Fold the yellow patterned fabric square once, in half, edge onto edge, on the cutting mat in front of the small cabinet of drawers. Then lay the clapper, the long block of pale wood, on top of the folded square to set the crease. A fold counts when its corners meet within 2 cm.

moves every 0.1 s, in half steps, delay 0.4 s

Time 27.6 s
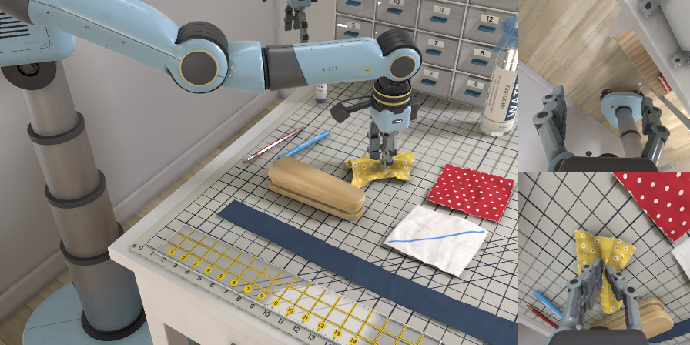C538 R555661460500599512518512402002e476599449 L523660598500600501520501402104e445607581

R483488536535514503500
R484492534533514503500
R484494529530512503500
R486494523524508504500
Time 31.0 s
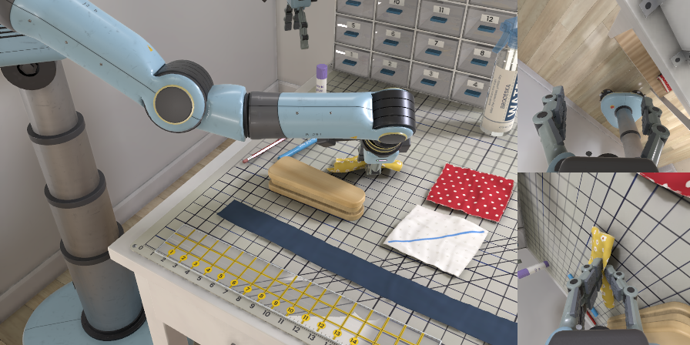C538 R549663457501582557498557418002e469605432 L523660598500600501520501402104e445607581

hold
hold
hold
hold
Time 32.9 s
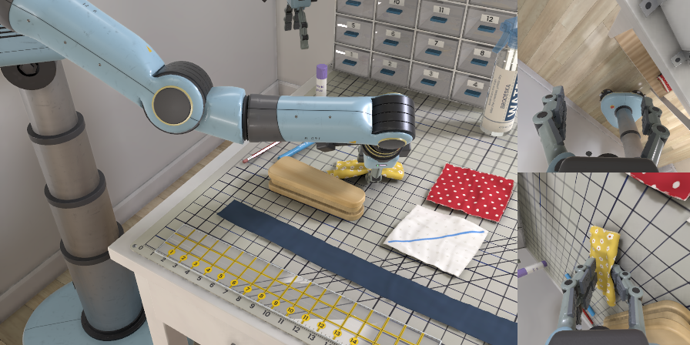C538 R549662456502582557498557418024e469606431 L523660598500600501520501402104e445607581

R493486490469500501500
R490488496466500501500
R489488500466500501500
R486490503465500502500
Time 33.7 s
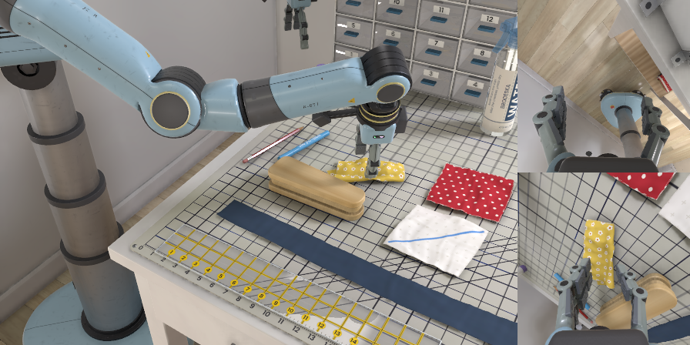C538 R546656453501596526497526404040e467610437 L523660598500600501520501402104e445607581

R493498504483502500500
R496498502492500500500
hold
hold
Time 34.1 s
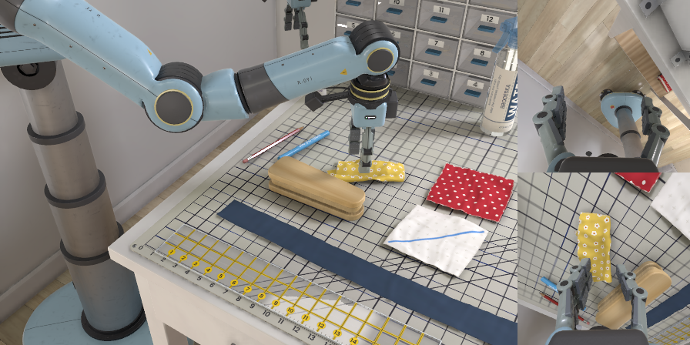C538 R544656454501600505497505400040e465613445 L523660598500600501520501402104e445607581

R500498500500514500527
R503498500500532500500
R506500500500550500500
R507502498500566500500
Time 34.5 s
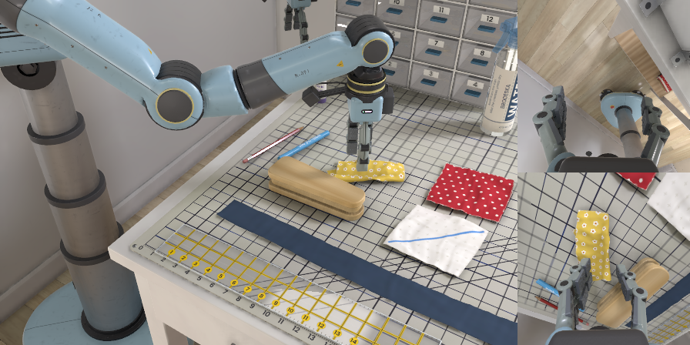C538 R543655454500600501497501400040e465613446 L523660598500600501520501402104e445607581

R508504497501578501500
R510504498501584501500
R510506498500586500500
R510508498500586500500
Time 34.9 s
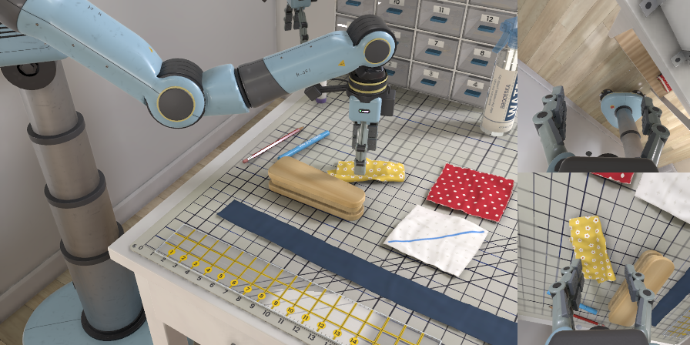C538 R544656454501600500463500407067e466612447 L523660598500600501520501402104e445607581

R510510498500584500500
R510512498500580500500
R507512498500574500500
R507510498500566500500
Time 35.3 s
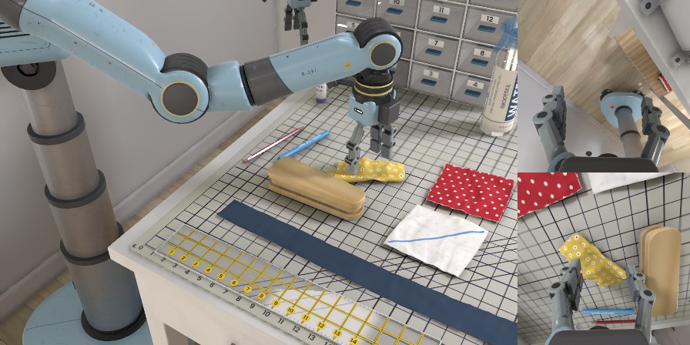C538 R547657454500600500416500446067e468610447 L523660598500600501520501402104e445607581

R506508497500550500500
R503506500501532499500
R501502499501516499500
hold
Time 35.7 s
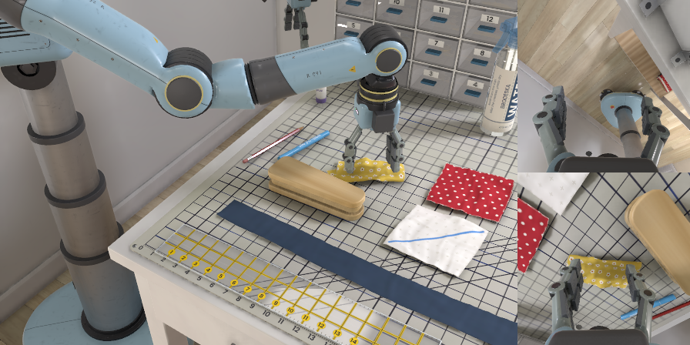C538 R549660453499600500400499498067e470608448 L523660598500600501520501402104e445607581

hold
hold
R499508501
R499516501
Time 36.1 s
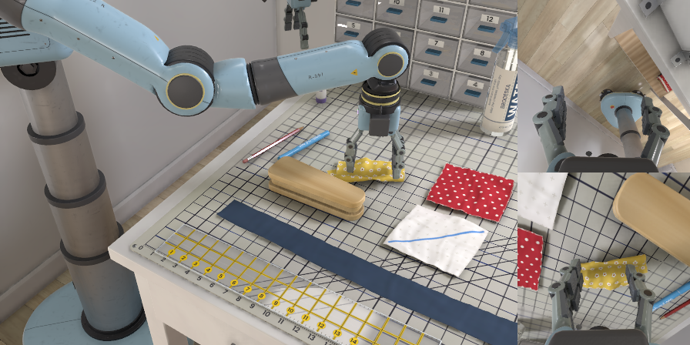C538 R549661453500600500401500513067e470607447 L523660598500600501520501402104e445607581

R499518501
R500512500
R499506499499496499500
R499504499500492500500
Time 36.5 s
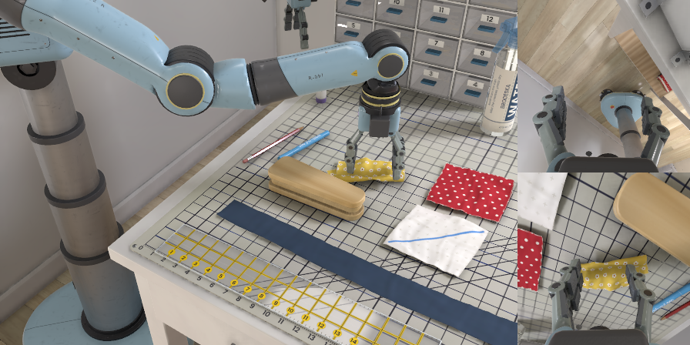C538 R549663453500600500401500513067e470607448 L523660598500600501520501402104e445607581

R497502500500486500500
R499500499500482500500
R497500500500480500500
R497500500500478500500
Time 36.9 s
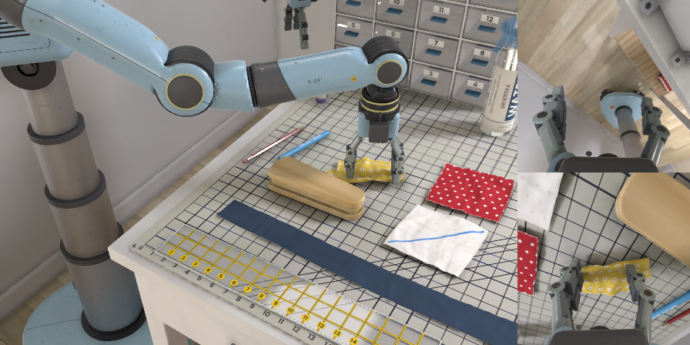C538 R549665453500600500401500510067e470608448 L523660598500600501520501402104e445607581

R497500500500476500500
R499500499500476500500
R499498499500478500500
R499498499500482500500
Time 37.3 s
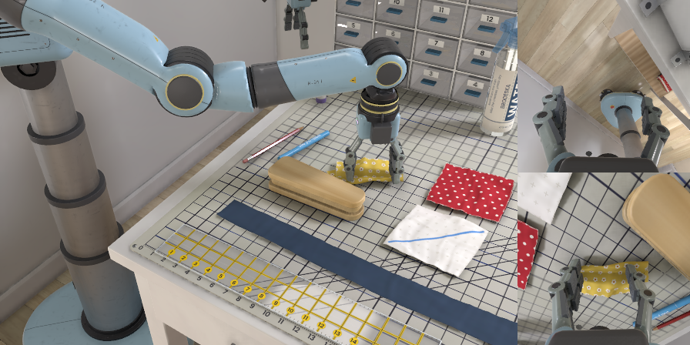C538 R549665453500600500400500496067e470608448 L523660598500600501520501402104e445607581

hold
hold
hold
R500500500500494500500
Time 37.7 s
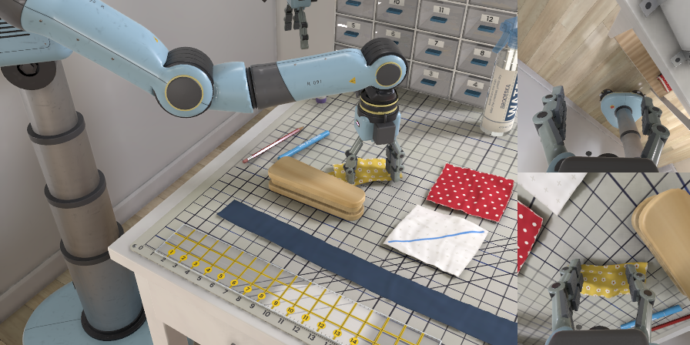C538 R549665453500600500402500480067e469608448 L523660598500600501520501402104e445607581

R499500501500486500500
R497500500499482499500
R497500500499478499500
R499498499500476500500
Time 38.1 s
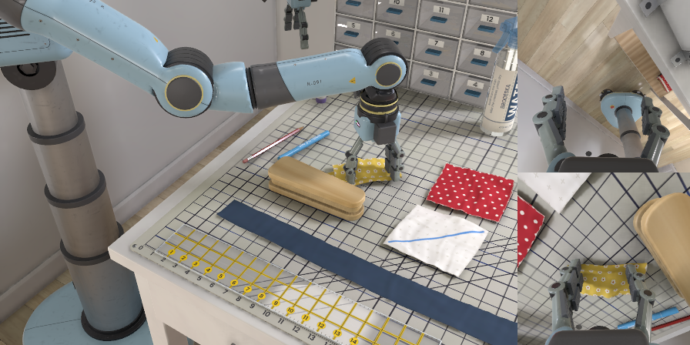C538 R549665453500600500403500477067e470608448 L523660598500600501520501402104e445607581

R499498499500476500500
R499498499500478500500
R499500499500480500500
R499498499500484500500
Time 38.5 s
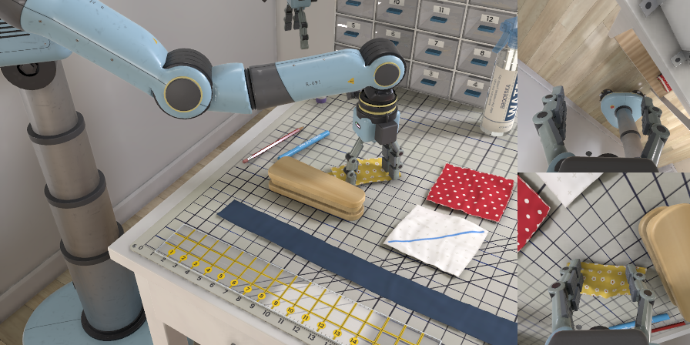C538 R548665453500600500407500462067e469609448 L523660598500600501520501402104e445607581

R499498499500488500500
R500498500500492500500
R500500500
hold
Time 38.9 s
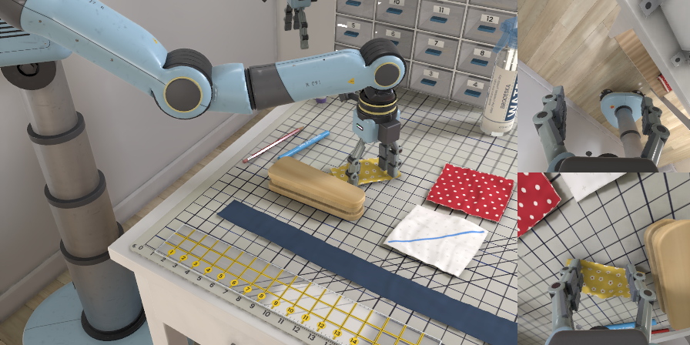C538 R548665453500600500414500449067e469609447 L523660598500600501520501402104e445607581

hold
R497490500
R497482500500502500500
R500482500500514500500
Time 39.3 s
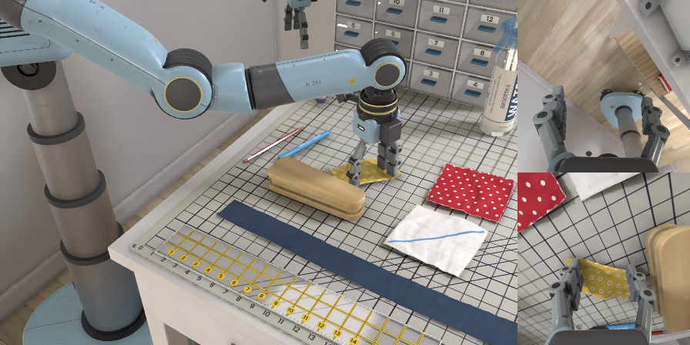C538 R548665453500600500416500446067e469609447 L523660598500600501520501402104e445607581

R501488499500526500500
R501494499500534500500
R501498499500534500500
R501500499500532500500
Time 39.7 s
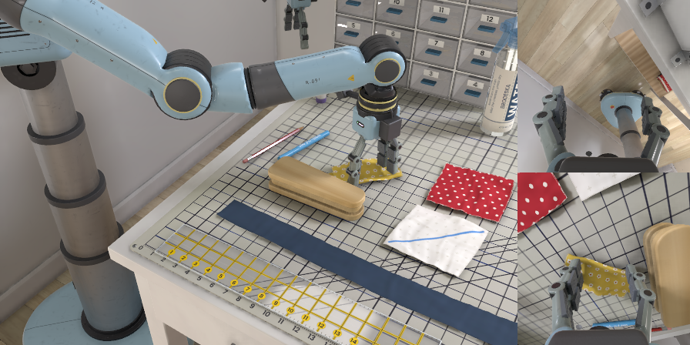C538 R548663453500600500414500449067e469609447 L523660598500600501520501402104e445607581

R500504497500526500500
R499510499500516500500
R499514499
R499512501
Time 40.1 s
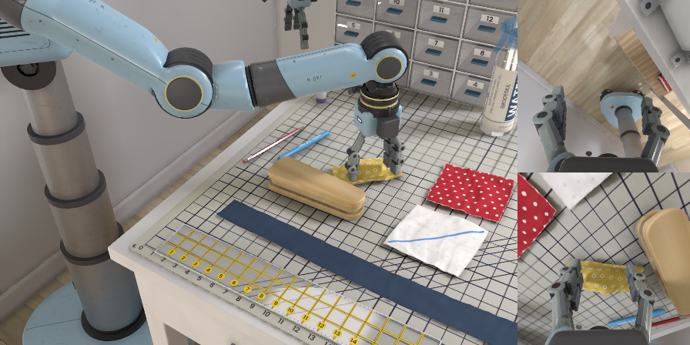C538 R549662452500600500404500472067e470608447 L523660598500600501520501402104e445607581

R500506500500498500500
R499502501500494500500
R499500499500490500500
R497502500500486500500
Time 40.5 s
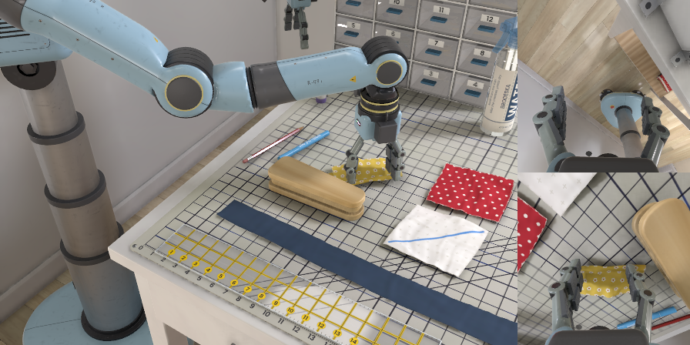C538 R549665452500600500402500479067e470608447 L523660598500600501520501402104e445607581

R499500499500482500500
R499500501500478500500
R497498500500478500500
R497500500500480500500
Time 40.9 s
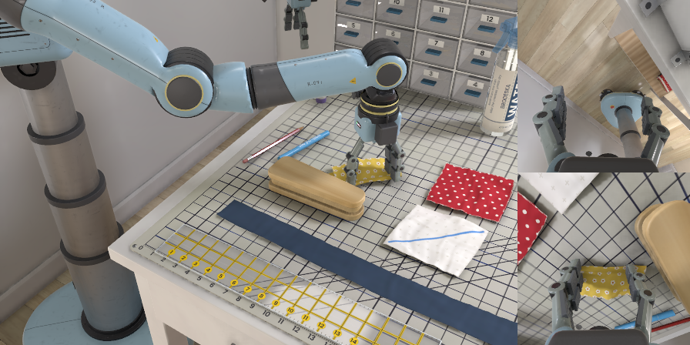C538 R549665452500600500404499472067e470608447 L523660598500600501520501402104e445607581

R499498499500484500500
R500498500500488500500
R500498500
R500500500500498500500
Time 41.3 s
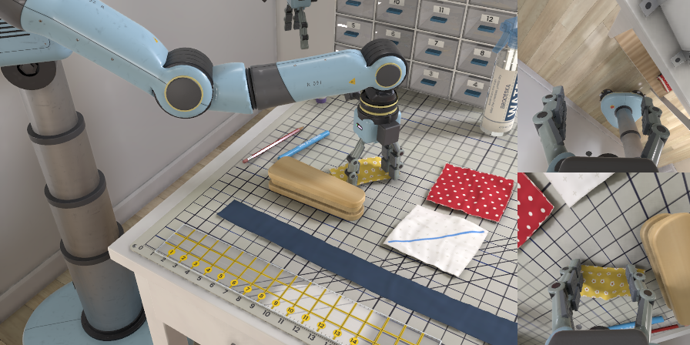C538 R548665452499600500409499458067e469608447 L523660598500600501520501402104e445607581

hold
hold
hold
hold
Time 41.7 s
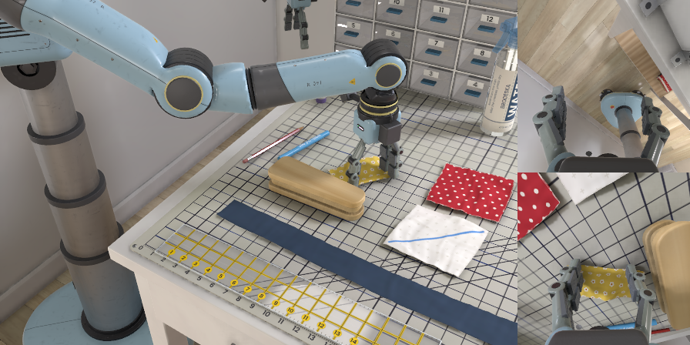C538 R548665452499600500412499453067e469608447 L523660598500600501520501402104e445607581

R497500500
R497502500
hold
R500502500500496500500
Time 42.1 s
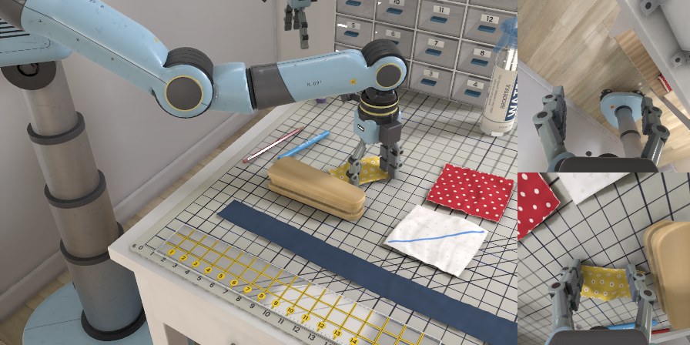C538 R549665452499600500412499453067e469608447 L523660598500600501520501402104e445607581

R500502500500494500500
R500502500500490500500
R497502500500486500500
R497502500500484500500
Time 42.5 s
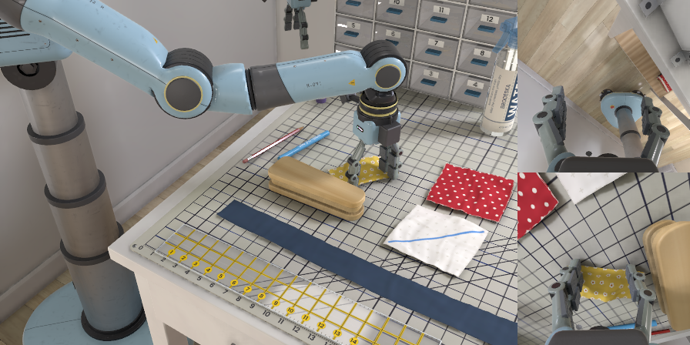C538 R548666452499600500412499452067e469608447 L523660598500600501520501402104e445607581

R497502500500486500500
R499502501500490500500
hold
hold
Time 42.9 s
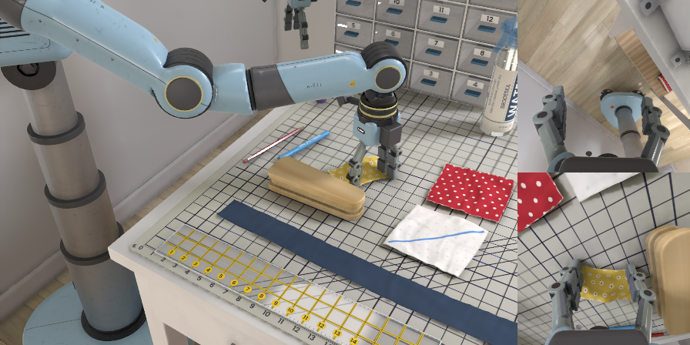C538 R548666452499600500417499444067e469608447 L523660598500600501520501402104e445607581

hold
R499488499
R499474499
R499460499
